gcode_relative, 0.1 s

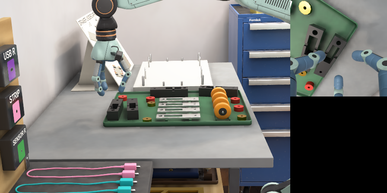R 629 186 858, 1 0 -100, 99 12 1, 54, tips 0 -35 146, 30 17 147, -30 17 147. Base. Camera 244 1546 1238, 19 -94 -28, -98 -19 -4

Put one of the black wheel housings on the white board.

G91 G1 X0.0 Y0.1 Z-3.0 A0.0 B0.0 C0.0 S54.6
M100 (base) 0.4 -0.2 0.0
